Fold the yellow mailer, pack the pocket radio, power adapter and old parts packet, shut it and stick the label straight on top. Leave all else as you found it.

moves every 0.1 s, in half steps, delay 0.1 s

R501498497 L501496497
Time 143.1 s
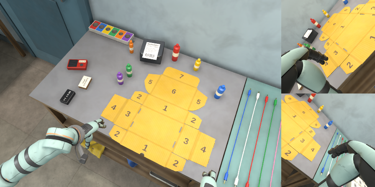C559 R541667266500600500553500585081t513490603i518589604m503590605e594617210 L454687314500600500447500415081t513510603i518411604m503410605e383675263

R501492496 L501490496
R498476494502500499500e493476490 L498476494502500499500e496474495
R498460492e488454481 L498460494e493450490
R497448490e487444479 L498448492502500499500e493436492
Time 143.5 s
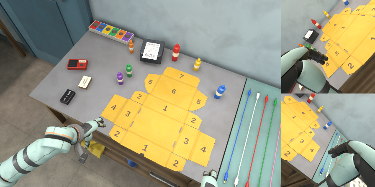C559 R540662266500600501553499585081t513490603i518589604m503590605e593612208 L454682314500600500447501415081t513510603i518411604m503410605e382670262

R499444492e488446481 L498442492e496434495
R501448497e488448483 L501446496e497436497
R503458501e489452487 L502456499e496440495
R503460501e490456488 L503458501e496442495
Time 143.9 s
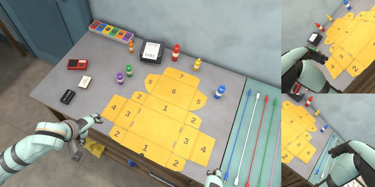C559 R540651265500600500553499585081t513490603i518589604m503590605e590600203 L453671313500600501447501415081t513510603i518411604m503410605e381656260

R502460499e491458490 L502460499e497446497
R501460497e491458490 L501460497e497448497
R501460496e491458492 L501460496e499448496
R501460497e491458492 L501460497500500500500e499446496
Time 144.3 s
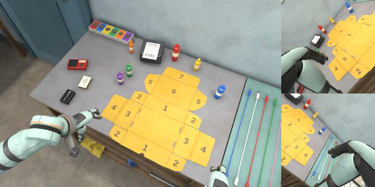C559 R540643265500600500553499585081t513490603i518589604m503590605e588590200 L454663314500600501447501415081t513510603i518411604m503410605e380644259

R504466501e492460494 L502464499e499446498
R504478501e495466497 L502476499e499454498
Re496482501 L502490499498500501500e500476500
R502498499498500501500
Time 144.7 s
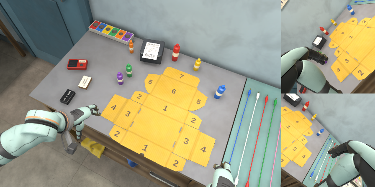C559 R541638266500600500553499585081t513490603i518589604m503590605e587583199 L454658314500600500447500415081t513510603i518411604m503410605e380635259

R502500499
hold
hold
hold
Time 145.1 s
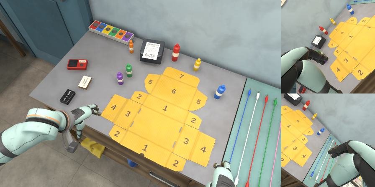C559 R541639266500600499553501585081t513490603i518589604m503590605e587584200 L454658315500600499447499415081t513510603i518411604m503410605e380635259

B503507502
B509518505
R495498506500500500500 L497500505500500500500 B514530509
B519541512
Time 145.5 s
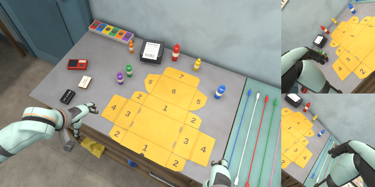C559 R537638272499600500552500586081t513490603i518589604m503590605e582584208 L449657319499600500448500414081t513510603i518411604m503410605e375635264

R489498512 B523549514
B525553515
B526555515
B525553515
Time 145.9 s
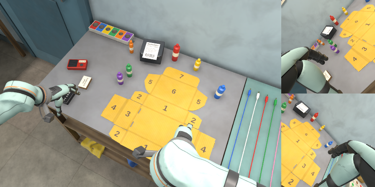C559 R517639297500600499548501588081t513490603i518589604m503590605e567584233 L427658340500600499452500412081t513510603i518411604m503410605e357635280

B522548514
L504492491 B518540511
B514529508
B508517505
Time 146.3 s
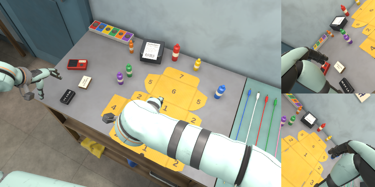C559 R501639314500600499545500589081t513490603i518589604m503590605e555583251 L410659354500600499455500411081t513510603i518411604m503410605e343635291

hold
hold
hold
hold
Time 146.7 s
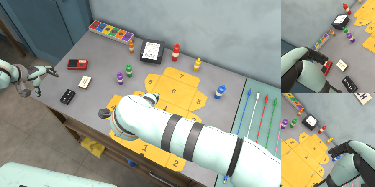C559 R502638314500600500544500590081t513490603i518589604m503590605e554583253 L411657353500600500455500410081t513510603i518411604m503410605e342635292

hold
hold
hold
hold
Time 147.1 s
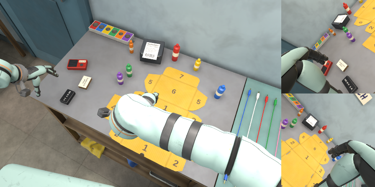C559 R500639315500600499544500590081t513490603i518589604m503590605e553584253 L409658355500600499456500410081t513510603i518411604m503410605e342635292

hold
hold
E499505
E495524
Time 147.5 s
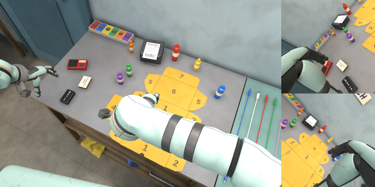C559 R501638315500600500544500590081t513490603i518589604m503590605e553583253 L410658354500600500456500410081t513510603i518411604m503410605e342635292

E491547
E488560
E490551
hold
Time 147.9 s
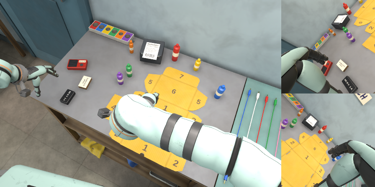C559 R501638315500600500544500590081t513490603i518589604m503590605e553583253 L410658354500600500456500410081t513510603i518411604m503410605e342635292

hold
hold
hold
hold
hold
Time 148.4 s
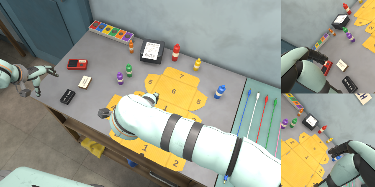C559 R501638315500600500544500590081t513490603i518589604m503590605e553583253 L410658354500600500456500410081t513510603i518411604m503410605e342635292

hold
Lm500501500
Li498500500m500516499
Li497500500m500537488
Li496500500m501548468
Li497500500m502537463
Li498500500m502518471
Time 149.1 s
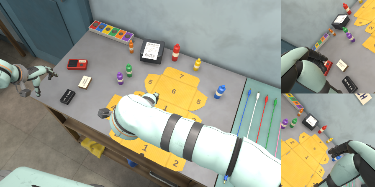C559 R501638315500600500544500590081t513490603i518589604m503590605e553583253 L410658354500600500456500410066t513510603i515411604m504454586e342635292

Lm501505487
Lm500502494
Lm500500496
Rm500499500
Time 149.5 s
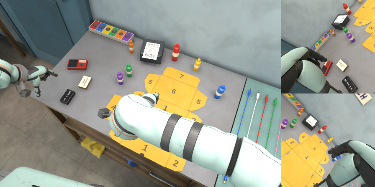C559 R501638315500600500544500590081t513490603i518589604m503590605e553583253 L410658354500600500456500410061t513511603i513411604m505464565e342635292

Ri498500500m500484499
Ri496500500m500463488
Ri496500500m501452468
Ri497500500m502462463
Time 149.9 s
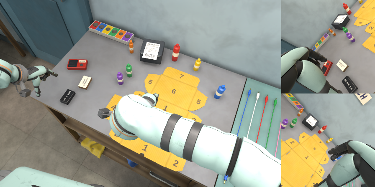C559 R501638315500600500544500590074t513490603i515589604m503564600e553583253 L410658354500600500456500410061t513511603i513411604m505463563e342635292

Rm502482471
hold
Rm500498494
Rm500500496
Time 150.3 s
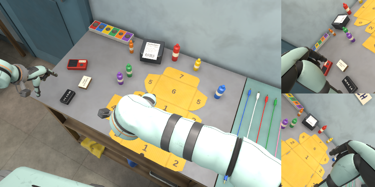C559 R501638315500600500544500590061t513490603i513589604m505537566e553583253 L410658354500600500456500410061t513511603i513411604m505463563e342635292

R499498496
R497502495497502505500
R490508492493504512500
R482516488489504519500e505512511
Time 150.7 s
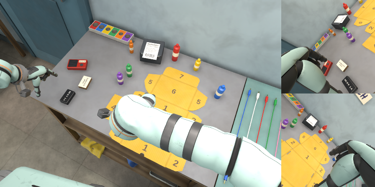C559 R500639314497600498545503589061t513489603i513589604m505537563e554585254 L410658354500600500456500410061t513511603i513411604m505463563e342635292

R473520484484506527500e505516513
R463522478478512535500e507522519
R454524475474514542500e510530524
R445520473469518547500e513534526
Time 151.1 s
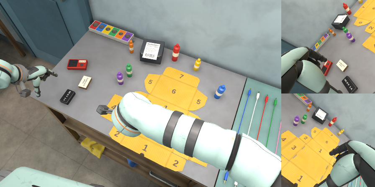C559 R492644311475596485548526584061t513489603i513589604m505537563e555589258 L410658354500600500456500410061t513511603i513411604m505463563e342635292

R438514468461522556500e515542527
R431504466454528561500e518548528
R427490467447532565500e520556530
R427474471439536569500e520562530
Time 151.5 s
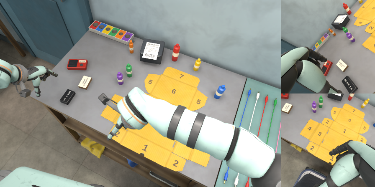C559 R476646304435569468542568560061t513489603i513589604m505537563e559598264 L410658355500600500456500410061t513511603i513411604m505463563e342635292

R431456481430542574500e522568527
R440436493421544576500e523574525
R455418510410546577500e524582523
R477406531400546577500e523590519
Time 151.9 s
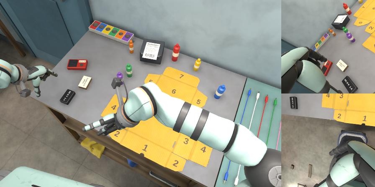C559 R461633301404505474504600503061t513489603i513589604m505537563e563613269 L410658355500600500456500410061t513511603i513411604m505463563e342635292

R502404555390544578500e522598515
R531406579382540580500e519598510
R560422598374534580500e519602501
R589446613368526582500e515606496
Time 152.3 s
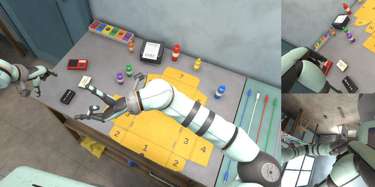C559 R463611318418450527445557439061t513489603i513589604m505537563e567633271 L410658355500600500456500410061t513511603i513411604m505463563e342635292

R613474626365518586500e512608491
R632510629364510591500e508610483
R645548622364500597500e504610476
R651584614369496600500
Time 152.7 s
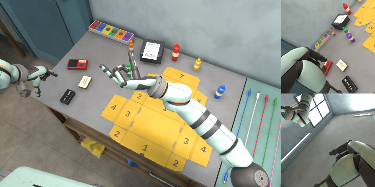C559 R490610347453469583438446444061t513489603i513589604m505537563e570654267 L410658355500600500456500410061t513511603i513411604m505463563e342635292

R656620607379504591500
R652648599393520559500
R636654579411530508500
R621644551427528471500e509512485
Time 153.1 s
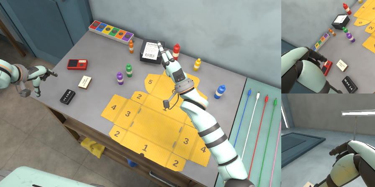C559 R522640370464524590480404518061t513489603i513589604m505537563e571668261 L410658354500600500456500410061t513511603i513411604m505463563e342635292

R609630521435516457500e506508490
R594618496440502458500e504504493
R584602474444494461500e507494494
R572588459452486465500e509490494
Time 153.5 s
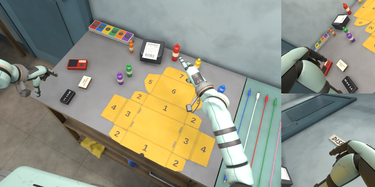C559 R545669373485570570458432560061t513489603i513589604m505537563e573669258 L410658355500600500456500410061t513511603i513411604m505463563e342635292

R561576449458478472500e509490496
R553562443463474477500e507492496
R545548441468470481500e505494497
R538536441476470486500e506492499
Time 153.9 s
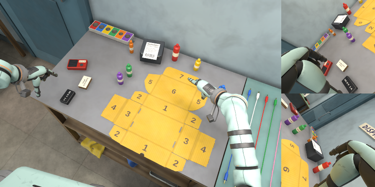C559 R558686361492590544436462567061t513489603i513589604m505537563e575667257 L410658354500600500456500410061t513511603i513411604m505463563e342635292

R531530444481470489500e503494497
R528520447485472491500e502494499
R523516455488474493500
R519510462490478494500
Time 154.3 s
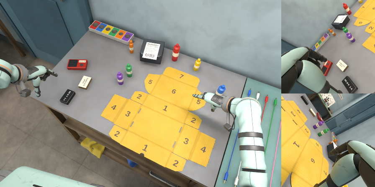C559 R565693350491595530420475555061t513489603i513589604m505537563e576667255 L410658354500600500456500410061t513511603i513411604m505463563e342635292

R515506469495482497500
R510504477498486499500
R508502483498492499500
R504498491498496499500
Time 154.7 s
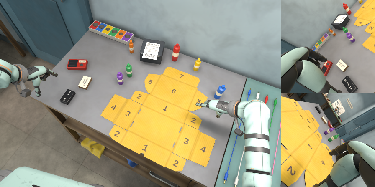C559 R567695344489596525413478545061t513489603i513589604m505537563e577666255 L410658354500600500456500410061t513511603i513411604m505463563e342635292

hold
hold
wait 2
R499496496
R499494494
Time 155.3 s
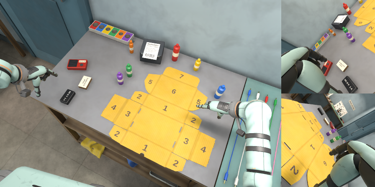C559 R568695343490596524413479544061t513489603i513589604m505537563e577666255 L410658354500600500456500410061t513511603i513411604m505463563e342635292

hold
hold
hold
hold
Le502516510
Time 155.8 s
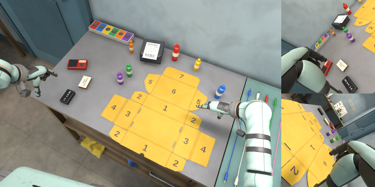C559 R568694343490596524413479544061t513489603i513589604m505537563e577666255 L410658354500600500456500410061t513511603i513411604m505463563e342635292

Le504532515
Le507534519
Rt500503501i500497501 L501498498500502500500t500497501i500503501e506530517
R501498498t500508501i499492501 L511498501502506500500t500492501i499508501e506514515
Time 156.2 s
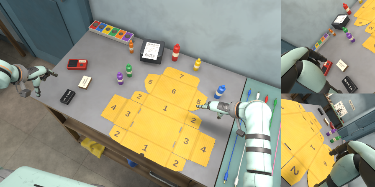C559 R568694343490596524413480544060t513490603i513588604m505537563e577666255 L410658355500600500455500411061t513510603i513412604m505463563e343643295

R501502496t500511497i499489496 L523502502502514500500t500489497i499511496
R501508496t500511493i500487490 L539508508503524497500t500489493i500512492
R500512498t500511488i500488487 L557514514507534496500t500489488i500512487
R500516498t500510488i501490490 L573520518509544494500t500490489i500510490
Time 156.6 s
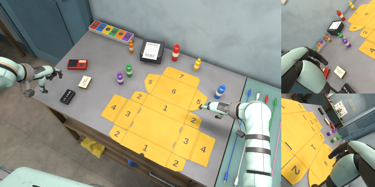C559 R568697343490596524413479544038t513504598i513572596m505537563e576667255 L419660357502600502440503420039t513496598i513427598m505463563e345641299

R501520498t501512492i501490495 L585524524509554494500t501488492i501510494e529492550
R501522498t501511496i501490498e495506505 L594528527511560493500t501489496i501509498e546526567
R499524498t501510499i501490500e491514504 L601532530512562491500t501491498i502510499e564570581
R500526498t501509500i501495500 L607536530512566491500t501491500i501505500e587594587
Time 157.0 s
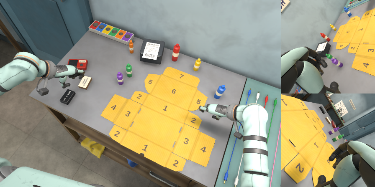C559 R568702343490596524413479544019t514516591i514560591m505537563e575669255 L438667364508599507413510452020t514484591i514439592m505463563e354646313

R500528498t500506500i500498500 L612538533512568491500i501505500e606598582
R501526498t500500499i501496498m500500499 L614540533512568491500t499500499i500504498m500500499e620586572
R499526496t499495500i500498500 L611544529513566493500t499504500i500502500e627570560
R499526494t500501500 L605546529513560493500t500500499
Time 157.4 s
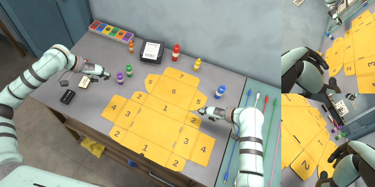C559 R568709343490596524413479544014t514520590i515556591m505537562e574672255 L462677371518598508402517501014t514480590i515445591m505463562e379664329

R501524496 L596546529511554493500t501497500
R499522496502500500500m500500501 L585548526509548494500
R497518497t501504498i501494498m500500499 L571550521509538494500t500495499i501506498
R499514496t501509496i502489495m500500497 L554550517507526496500t501491496i502511495m500500497
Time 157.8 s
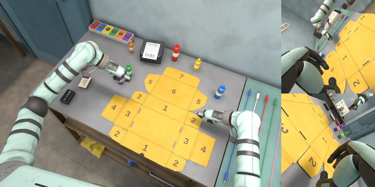C559 R568714343490596525413479544011t514523590i515555591m505537562e572674255 L481688378525597506410521537011t514477590i515445591m505463562e403669335

R499512496t500501499i500499499m499500500 L539552515504516499500t500499500i500499500m500500501
R498506499t500498501i499505502m500500501 L524560512502508499500t500502501m500500501
R499502498 L515568509
Rm500500501 L510578508
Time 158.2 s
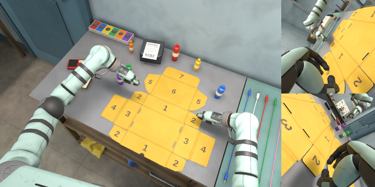C559 R568717343490596525413479544009t514524590i515555591m505537562e572675255 L488702381526596506413521545009t514476590i515445591m505463562e414672334

R497498497 L508578506
L505562505
L502542501
L501518498
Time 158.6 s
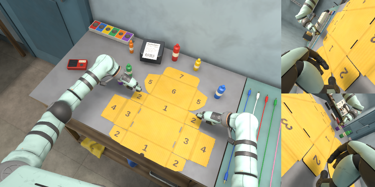C559 R568717343490596525413479544011t514523590i514556592m505537562e572675255 L489716383526596506413521545011t514477590i515444591m505463562e420676332

hold
hold
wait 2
L497494497
L497492497
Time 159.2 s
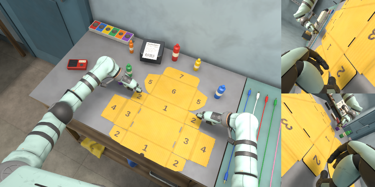C559 R568717343490596525413479544011t514523590i514556592m505537562e572675255 L489717383526596506413521544011t514477590i515444591m505463562e419676332

hold
hold
hold
R495508497 L495508497
R493520496 L491522496
